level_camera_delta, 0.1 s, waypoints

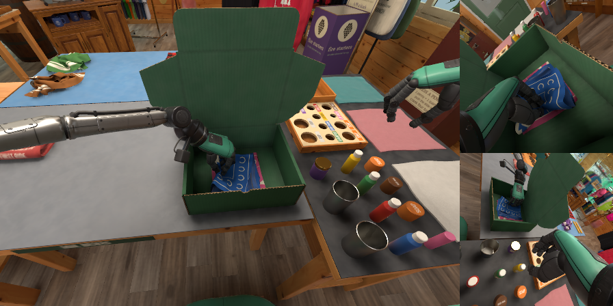R 380 254 334, 0 100 0, -84 0 54, 26, tips 15 26 124, 21 68 125, 4 68 125, -12 68 122, -27 70 109. L -19 472 357, 0 100 0, -100 0 -9, 1, tips 15 -34 125, 24 -49 125, 5 -50 125, -13 -48 122, -27 -49 109. Base. Head -6 41. Camera 504, 1 74 67, 100 -1 0

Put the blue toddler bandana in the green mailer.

R500500501500499500501t500500500i500501500m500501500r500500500l499499501 L504508500500500505499t502477491i496512494m500506497r500501499l499499500 B500500500 E497501
